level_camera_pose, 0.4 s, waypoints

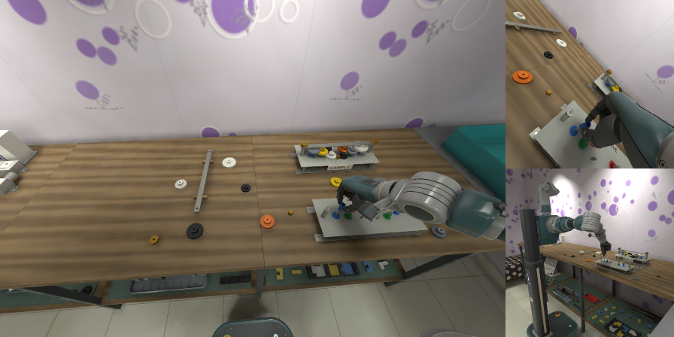R 264 480 289, -2 100 3, -32 -3 95, 2, tips 16 35 124, 16 59 125, 7 45 63, -10 43 56, -22 42 51. Base. Camera 592, 0 74 67, 100 0 0
R566620322498600503468497595002t500500500i500500500m500500500r500500500l500500500 B500500500

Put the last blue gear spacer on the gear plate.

R566625322498600503468497595000t501507497i501492498
